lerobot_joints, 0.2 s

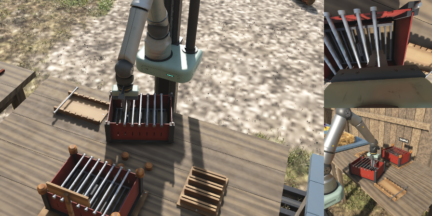R joints -12 28 -8 113 6 39 -23, 504 41 120, 0 0 -100, 38 -92 0, 8. Torso joints 583. Base. Camera 1508 587 1189, -69 -26 -68, -38 93 3
{"j1.pos": -11.9, "j2.pos": 28.2, "j3.pos": -8.3, "j4.pos": 113.3, "j5.pos": 6.2, "j6.pos": 38.8, "j7.pos": -22.7, "grip.pos": 7, "t1.pos": 582.7, "forward.pos": 0.0, "left.pos": 0.0, "turn_left.pos": 0.0}

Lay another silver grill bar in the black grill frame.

{"j1.pos": -11.9, "j2.pos": 28.3, "j3.pos": -8.3, "j4.pos": 113.3, "j5.pos": 6.2, "j6.pos": 38.7, "j7.pos": -22.8, "grip.pos": 18, "t1.pos": 582.6, "forward.pos": 0.0, "left.pos": 0.2, "turn_left.pos": 0.0}
